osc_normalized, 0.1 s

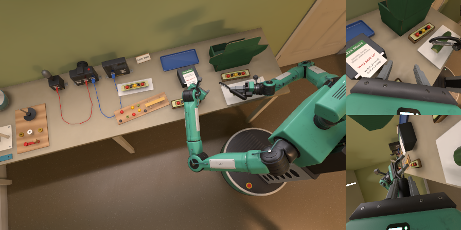R 479 14 141, 72 67 -19, -18 -8 -98, 27. L 619 114 99, 8 -70 -71, -99 -12 1, 60. Base. Camera 287 663 1461, 24 -20 -95, -69 -72 -2

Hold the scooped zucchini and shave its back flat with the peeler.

[-0.003, 0.002, 0.001, 0.000, 0.000, 0.000, 1.00, -0.003, 0.002, 0.002, 0.000, 0.000, 0.000, -0.09, -0.054, 0.078, -0.058]
